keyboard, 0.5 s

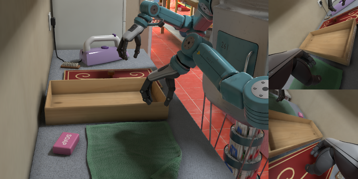R -2 419 1332, 1 100 0, -82 0 -57, 36, tips 15 22 124, 21 72 125, 4 74 125. L 94 440 931, 0 100 0, 95 0 -31, 39, tips 15 -20 124, 21 -74 125, 4 -74 126. Base. Camera 1404, 1 40 92, 100 -4 0

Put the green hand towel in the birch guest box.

R> a31 f7 s109 q5 z3 thumb 0 -12 2 index 0 8 2 middle 0 3 1 L> d10 f10 s35 e19
